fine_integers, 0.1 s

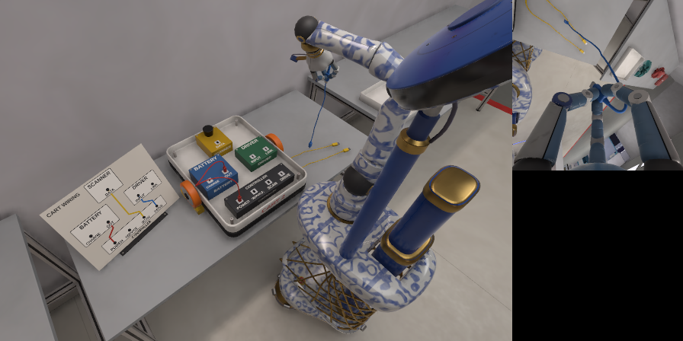R 396 -148 1242, -1 -57 -82, 0 -82 57, 9, tips 0 -6 145, 14 7 146, -14 7 145. Base. Camera -183 661 1824, 50 -41 -76, -63 -78 1
39645,-14784,124223,25361,-33,-69,888,0,-613,14496,1410,697,14576,-1374,709,14536,0,0,0

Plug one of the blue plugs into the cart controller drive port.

39649,-14811,124240,25357,-35,-66,0,0,-522,14463,10,471,13962,-84,484,13936,0,2,0
